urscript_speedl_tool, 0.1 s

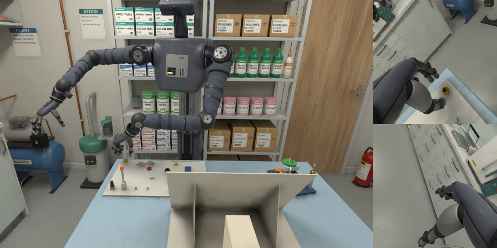R -677 430 1025, 0 100 0, -70 0 -71, 96, tips 15 -12 123, 21 106 124, 4 106 125, -13 107 122, -28 104 102. L -308 554 993, 1 100 0, 96 -1 -27, 44, tips 15 -17 125, 24 -76 125, 6 -76 125, -10 -40 66, -21 -39 59. Base. Camera 615, 0 37 93, 100 -1 0

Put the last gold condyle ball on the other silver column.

speedl(in_tool([0.000, 0.000, 0.000, 0.00, 0.00, 0.00]), a=5) # right
rq_move(0) # right
set_thumb([0.000, 0.000, 0.000]) # right
set_index([0.000, 0.000, 0.000]) # right
set_middle([0.000, 0.000, 0.000]) # right
set_ring([0.000, 0.000, 0.000]) # right
set_little([0.000, 0.000, 0.000]) # right
speedl(in_tool([0.002, -0.003, 0.008, 0.01, 0.02, 0.00]), a=5) # left
rq_move(140) # left
set_thumb([0.000, 0.000, 0.000]) # left
set_index([0.000, 0.000, 0.000]) # left
set_middle([0.000, 0.000, 0.000]) # left
set_ring([0.000, 0.000, 0.000]) # left
set_little([0.000, 0.000, 0.000]) # left
set_base([0.000, 0.000, 0.00])
